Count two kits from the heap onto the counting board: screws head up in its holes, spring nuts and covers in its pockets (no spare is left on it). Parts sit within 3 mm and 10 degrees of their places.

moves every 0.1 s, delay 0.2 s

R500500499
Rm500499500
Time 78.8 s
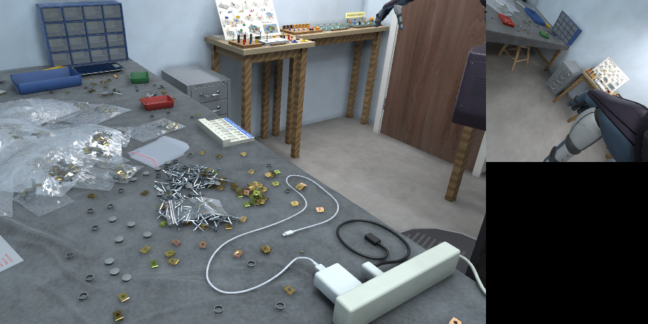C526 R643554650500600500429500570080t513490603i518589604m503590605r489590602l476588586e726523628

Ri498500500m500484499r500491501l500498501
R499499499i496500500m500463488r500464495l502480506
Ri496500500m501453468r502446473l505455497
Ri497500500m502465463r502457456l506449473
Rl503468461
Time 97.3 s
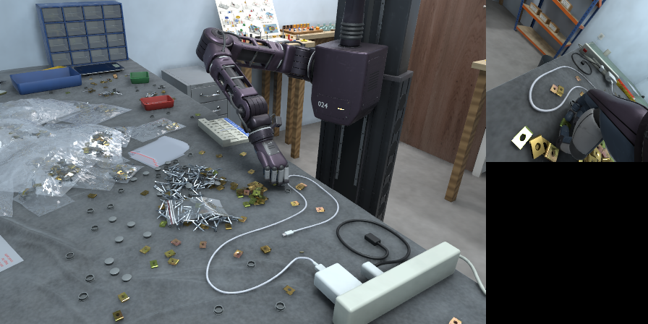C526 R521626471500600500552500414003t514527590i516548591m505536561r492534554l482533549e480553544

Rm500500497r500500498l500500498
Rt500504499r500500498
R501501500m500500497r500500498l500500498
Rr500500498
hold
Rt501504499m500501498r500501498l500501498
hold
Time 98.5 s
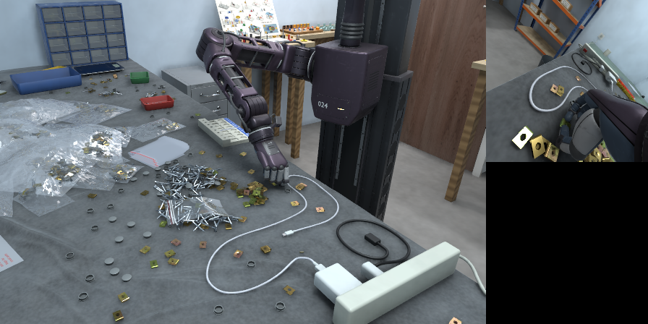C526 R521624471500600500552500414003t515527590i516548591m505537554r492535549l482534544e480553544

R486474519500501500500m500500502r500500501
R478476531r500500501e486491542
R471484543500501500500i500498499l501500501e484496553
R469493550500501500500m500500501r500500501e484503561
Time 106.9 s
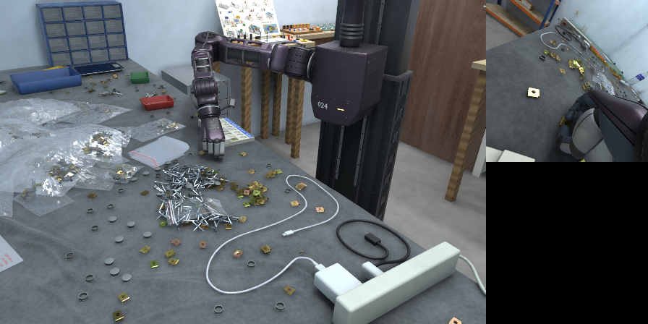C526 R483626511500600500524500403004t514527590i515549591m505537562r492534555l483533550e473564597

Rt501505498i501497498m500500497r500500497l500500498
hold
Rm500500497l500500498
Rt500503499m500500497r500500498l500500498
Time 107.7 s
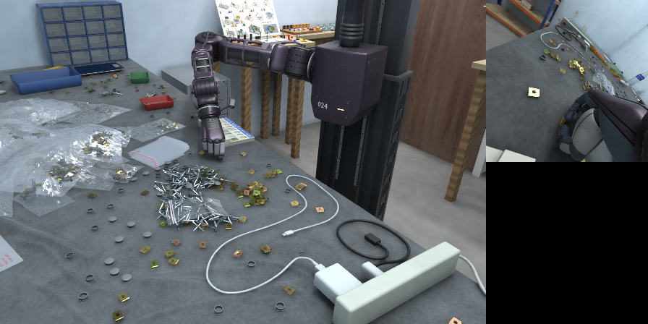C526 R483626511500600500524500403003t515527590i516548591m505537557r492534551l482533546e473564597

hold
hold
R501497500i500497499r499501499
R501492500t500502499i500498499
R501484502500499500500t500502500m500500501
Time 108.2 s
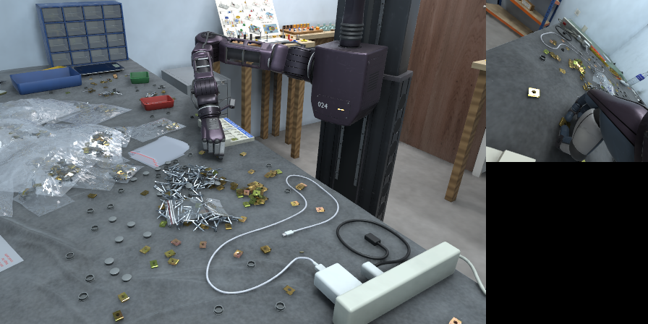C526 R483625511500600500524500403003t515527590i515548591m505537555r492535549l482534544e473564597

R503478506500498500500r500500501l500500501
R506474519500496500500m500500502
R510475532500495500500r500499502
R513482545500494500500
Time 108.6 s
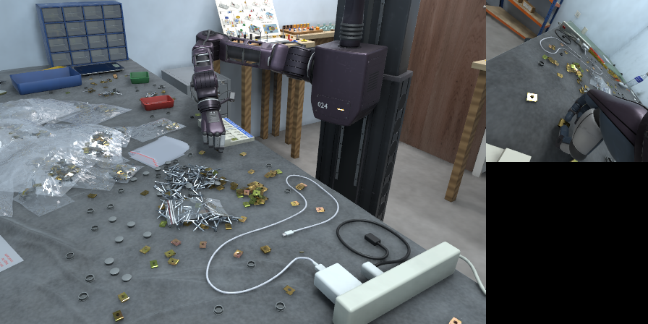C526 R484619514500600500526500403003t515527590i515548591m505537556r491535549l482534545e474563601

R515492550500493500500m500500501l501499501
R514500547500493500500
R512505540500493500500i500498500
R509509529501493500500m500500501
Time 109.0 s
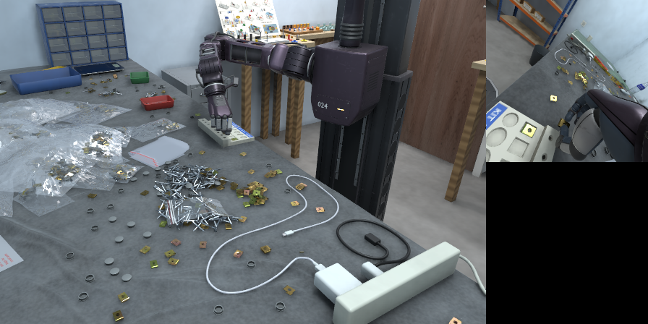C526 R489614531500600499534499406003t515527590i515548591m505537557r491534551l482533546e482569618

R506512520501493500500
R503513510501493500500t500503499i501497499
R502511505501494500500
R501507501500496500500
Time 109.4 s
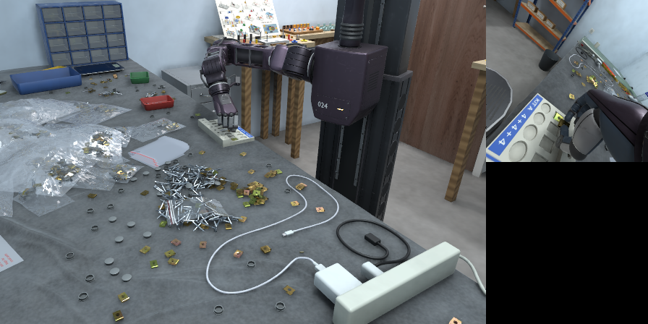C526 R491618540500600500542500409003t515527590i515548592m506537558r491534551l482533546e487574626

hold
hold
hold
R501502499
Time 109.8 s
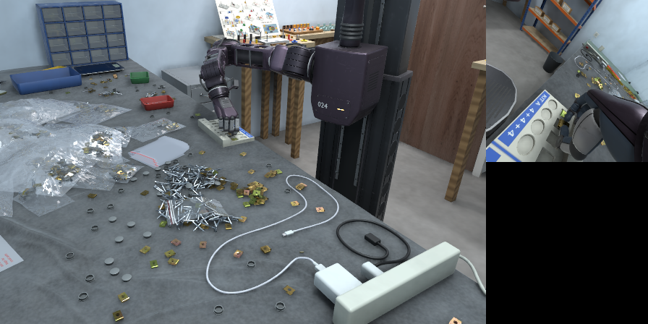C526 R492620540500600499545500411003t514527591i516548592m506537558r491534551l482533546e487574625

R501505500501501500500
R502507500
R502506500
R501503499500501500500
hold
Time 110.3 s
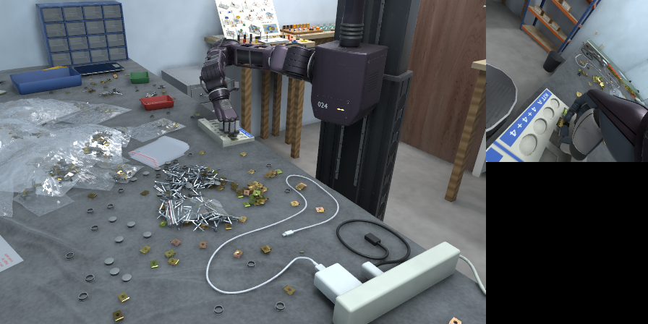C526 R492622540500600500545500410003t514527591i516548592m506537558r491534551l482533546e487574625

hold
hold
hold
hold
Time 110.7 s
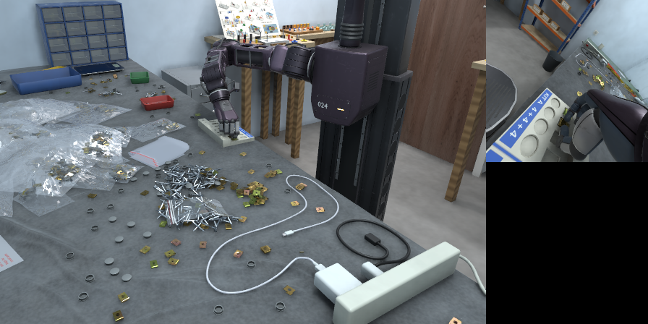C526 R492622540500600500544500410002t514527591i516548592m506537558r491534551l482533546e487574625

hold
R500501500
hold
hold
hold
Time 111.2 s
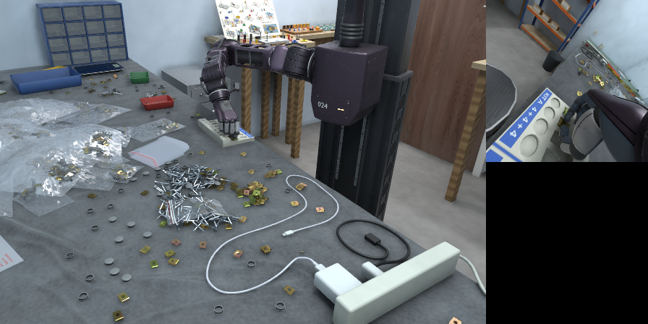C526 R492623540500600500544500410002t515527591i516548592m506537558r491534551l482533546e487574625

Rt500502500i500498499
R501500499t500501500i500499500
Rt500499500i500501500
Rt500497500i500504500
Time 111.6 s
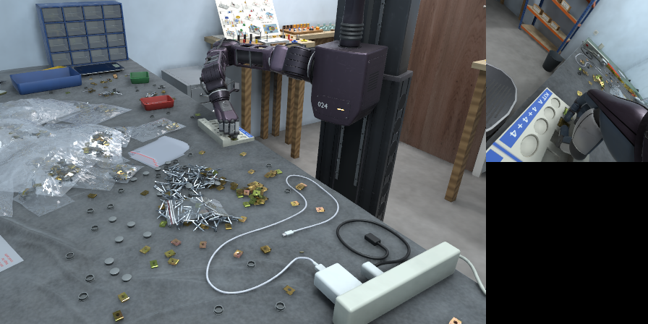C526 R492623540500600500544500410003t514527591i516548592m506537558r491534551l482533546e487574626

Rt500495500i500505500
R500499499t500498500
hold
hold
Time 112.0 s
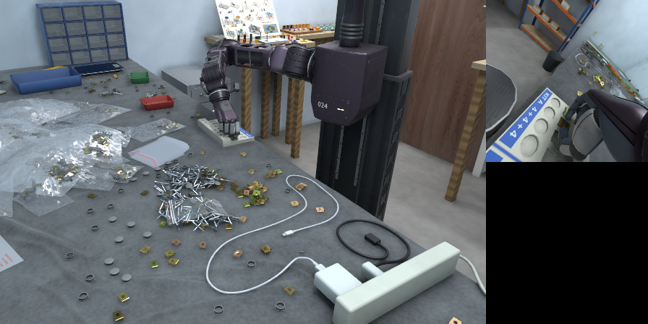C526 R492623540500600500544500410008t514523591i516552592m506537558r491534551l482533546e487574625

Ri499502500m500500501r500500501l500500501
R501499500
R501497500i499502500m500500501r500500501
R501493498500499500500
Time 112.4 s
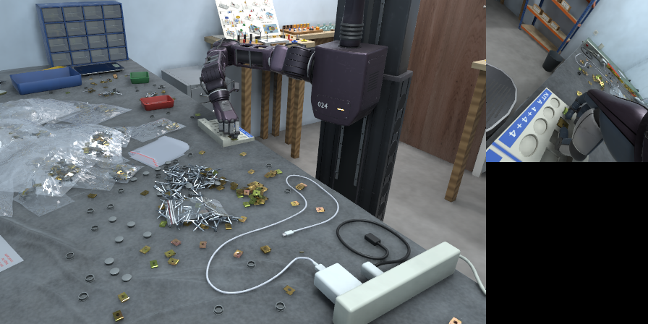C526 R492622540500600500544500410008t514524591i515553591m505537559r491534552l482533547e487574625

R501489496500498500500
R502483488500495500500
R503478479500493500500m500500502r500500502l500500501
R505481463500491500500e478471460
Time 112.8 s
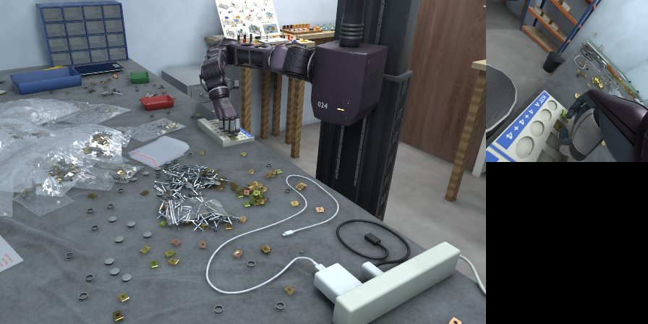C526 R492619539500600500546500411009t514524591i515554592m505537559r492534552l482533547e485573624

R507488449500490500500m500500503l500499502e474465446
R509495442500490501500r500500502l500500501e476467435
R512499440500490500500l500500501
R515500440500490500500l501500501
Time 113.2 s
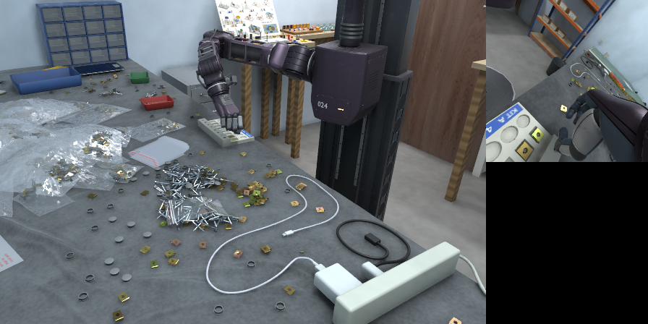C526 R494613519500600501558501419009t514524591i515554592m505537562r492534555l482533549e476562605

R517500442499490500500
R519500444499490500500
R518501449499490500500e501497442
R517502458499490500500e504499450
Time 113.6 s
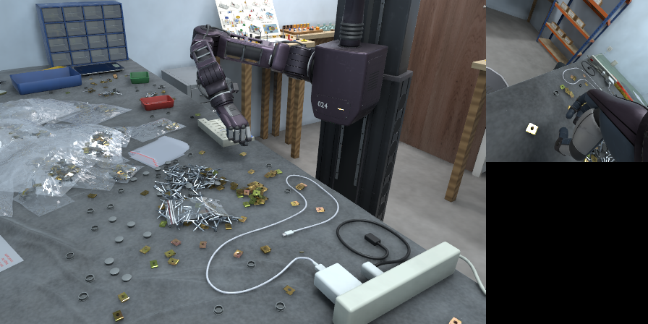C526 R500613498500600501569501427009t514524591i515554592m505537562r492534555l482533550e472557579

R514503468499491500500
R510505479499491500500
R507507486500491500500
R504505493500494500500
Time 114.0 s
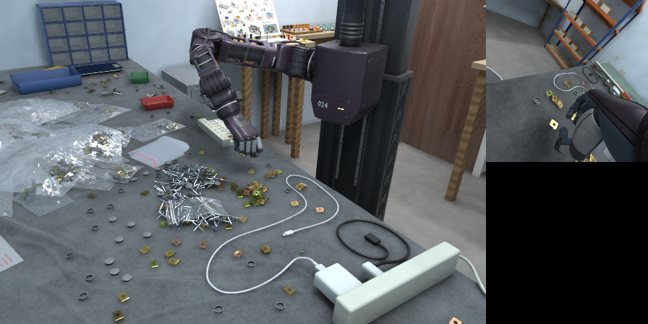C526 R504614487500600500576500435009t514524591i515554592m505537562r492534555l482533550e473557563

R502502497
hold
hold
hold
hold
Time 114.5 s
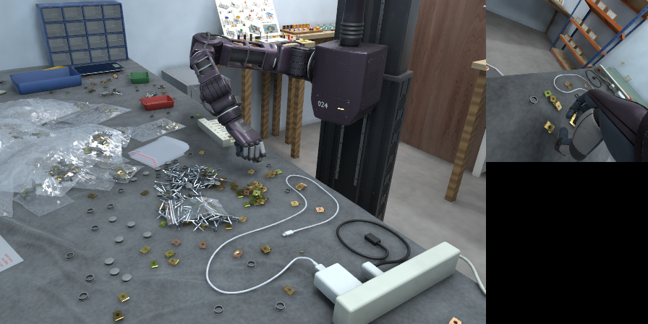C526 R504616485500600500580500440009t514524591i515554592m505537562r492534555l482533550e473559560

R502499501
hold
hold
R501500500
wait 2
R502508501500501500500t500498500i500502500
R503517503499503500500
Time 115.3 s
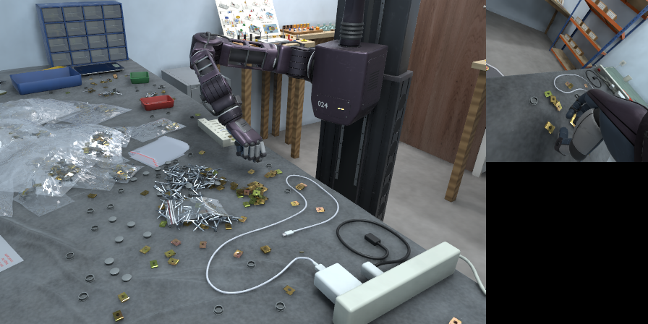C526 R505616485500600500580500439009t514524591i515554592m505537562r492534555l482533550e473559560

R503522504500504500500
R503520504500505500500
R503516503
R502512502
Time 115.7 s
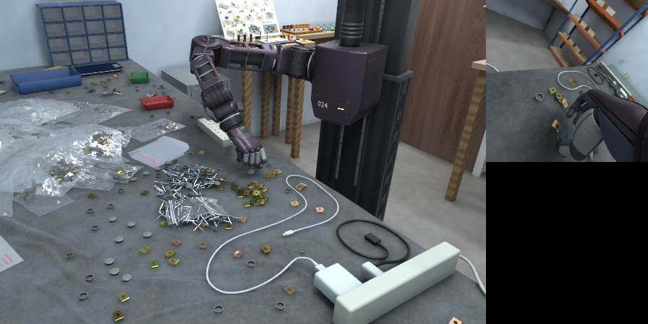C526 R505624486500600500576500435011t514522591i515556592m505537562r492534555l482533550e472562561

R502506501
hold
Ri499501500
hold
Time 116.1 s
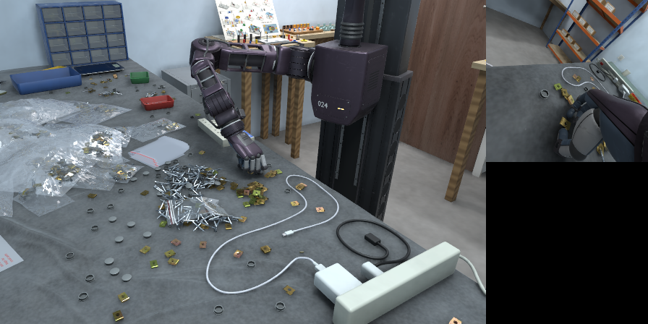C526 R506626487500600500576500435011t514522591i514556591m505537562r492534555l482533550e472563561

hold
Rt500505500i500496501
R501501500
Ri500496501
Ri500495500
Rt500501500i500495500
R500500500t500498500i500495500
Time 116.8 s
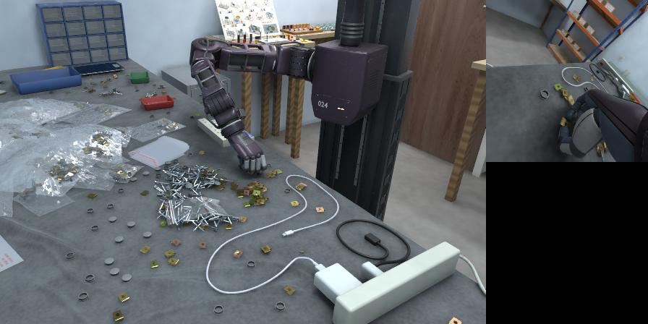C526 R506626486500600500576500435004t514527591i515552591m506537562r492534555l482533550e472563561

Ri500500501
R500501500t500501499i500499499m500500499r500500499l500500499
R501501500t501503498i501498498m500500497r500500497l500500498
Rt501505498i501496498
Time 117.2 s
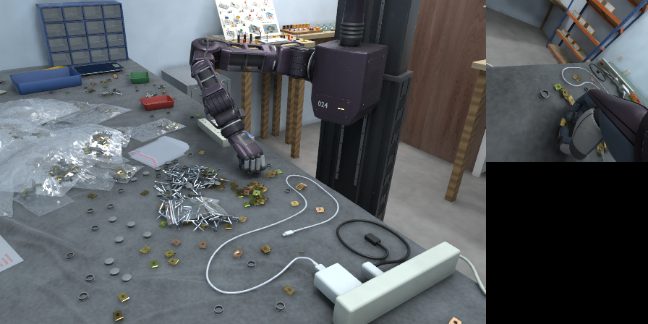C526 R506626487500600500576500435004t514526590i515549591m506537562r492534555l482533550e472563561

Rm500500497l501500498
Rm500500497r500500498l501500498
Rr500500498
Rm500500497r500500498l500500498
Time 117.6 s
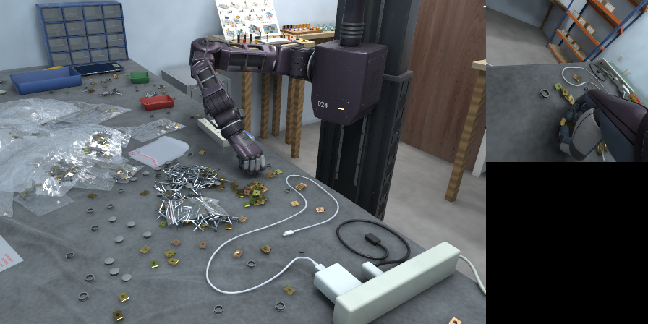C526 R506626487500600500576500435003t515527590i516548591m506537558r492534552l483533547e472563561

Rr500500498
hold
R501501500m500501498r500501498l500501499
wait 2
R501496500t500503499i500497499r500501499l500501500
R500490501i500498500m500499501r500501500
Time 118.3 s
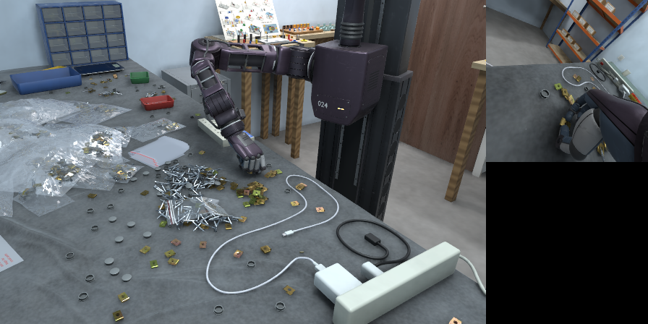C526 R506626487500600500576500435003t515527590i516548591m506538554r492535549l482534544e472563561

R498480504499502500500t500502500
R495475509499503500500m500499502r500500501l500500501
R487473523500505500500i500497499r500499501
R479477537500507500500t500503499m500500502r500499501e497489546
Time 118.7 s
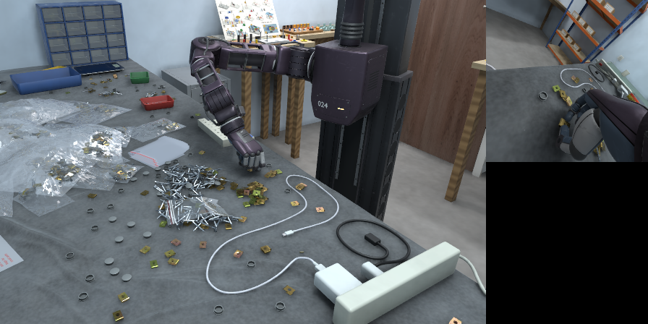C526 R505621487500600499575500434003t515527590i515548592m506537555r492536549l482534544e472561565

R475485549500508500500r500500501l500499501
R475494555500508500500
R478499558501507500500m500500501r500500501
R481500559501507500500
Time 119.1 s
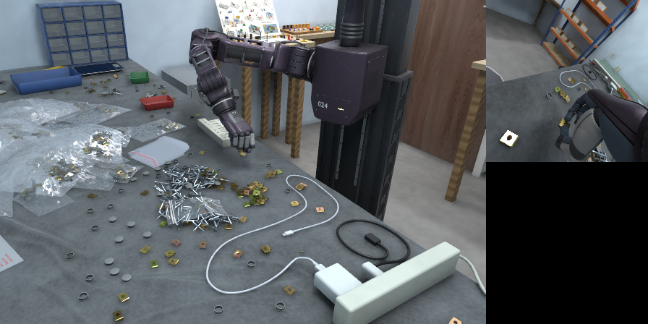C526 R496614505500600499568499427003t514527591i515548592m506537557r492535550l482534546e472559585

R485500560501508500500
R488501561501508500500l501500501
R492502557501508500500
R496504550501508501500
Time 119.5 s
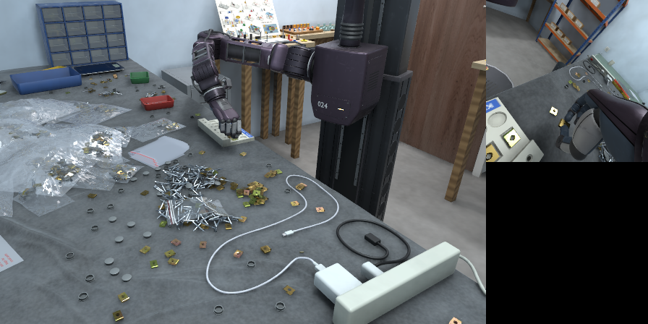C526 R491614525500600499561499421002t514527591i515548592m506537557r492535551l482533546e478566611

R499509539501508501500
R500512527501507500500
R500513515501507500500
R500512507501507500500
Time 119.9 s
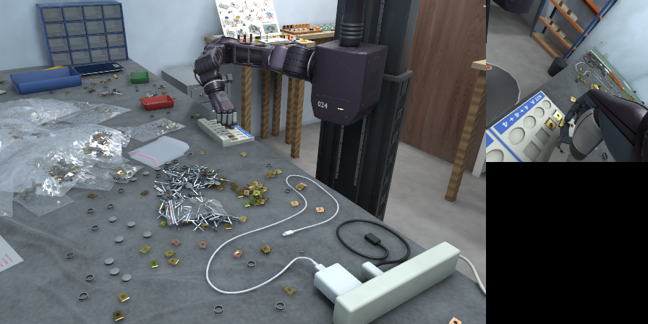C526 R489617544499600499551499414002t514527591i515548592m506537557r492535551l482533547e488574627

hold
R500503500500502500500
hold
hold
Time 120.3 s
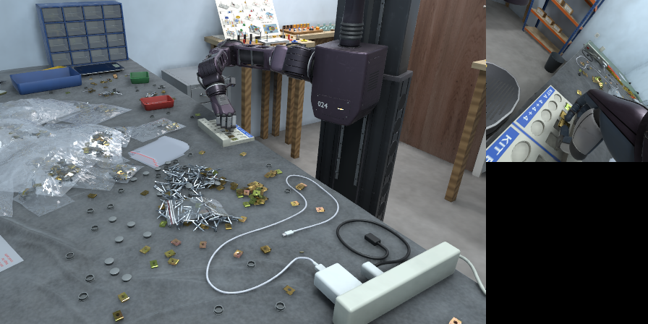C526 R489620546499600500546500411002t514527591i515548592m506537557r492535551l482533547e490576630

hold
hold
hold
R500500498
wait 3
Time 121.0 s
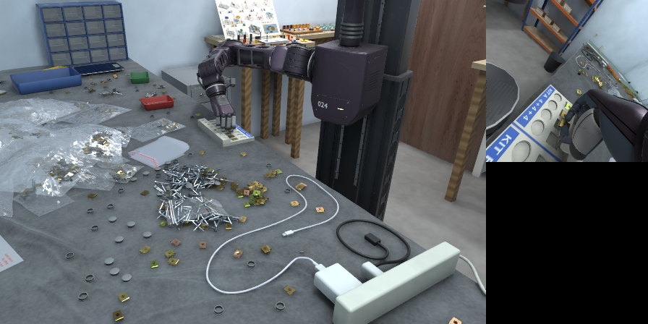C526 R489620545500600499546500411002t514527591i515548592m506537557r492535551l482533547e490576629

R501503500501501500500
R501506501501502500500
R501507501
R501506500500501500500
R501504500
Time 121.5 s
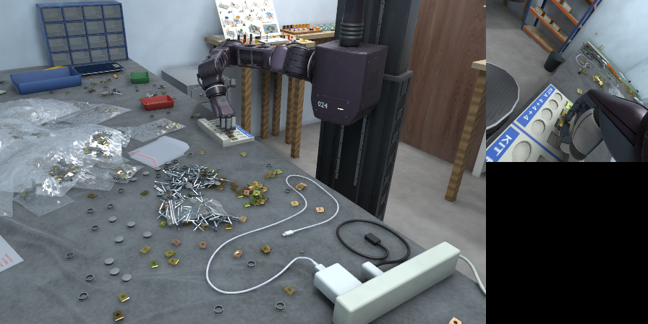C526 R489622546500600500544500410002t514527591i515548592m506537557r492535551l482533547e490576630

hold
hold
Rt500501500
Ri500499500
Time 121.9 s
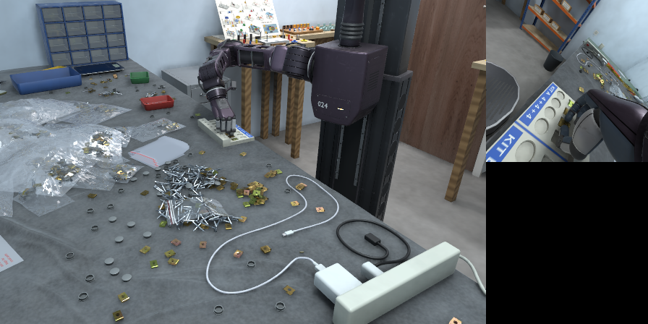C526 R489623546500600500544500410002t514527590i515548592m506537557r492535551l482533547e490576630

Rt500499500i500501500
Rt500496500i500503500
Ri500505500
Rt500498500i499504500
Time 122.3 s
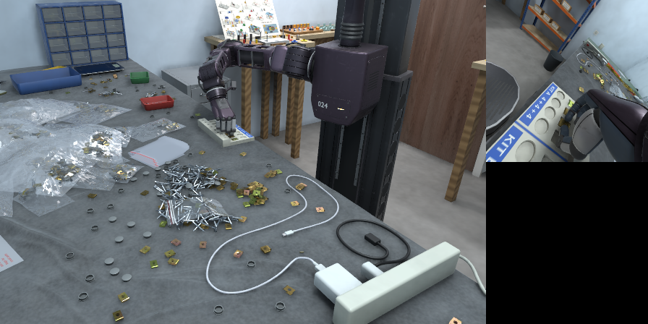C526 R489623546500600500544500410003t514527591i515549592m506537557r492535551l482533547e490576630

R501499499
hold
hold
R500499499i500502500m500500502r500500502l500500501
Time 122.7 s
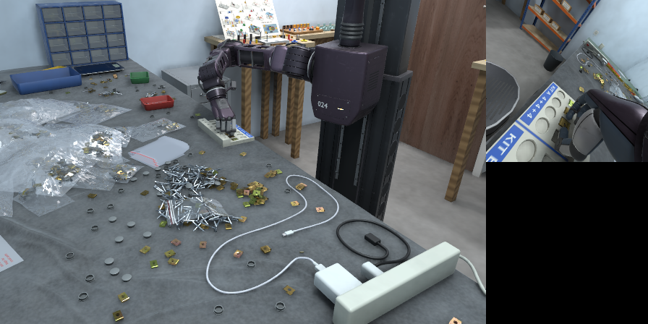C526 R489623546500600500544500410008t514524591i515553591m506537557r492535551l482533547e490576630

R500497499m500500503r500499502
R501493498500499500500i500501500m500500504r500499503l500500501
R502488496500498500500r500500502l500500501
R504482489500494500500r500500502l500500501
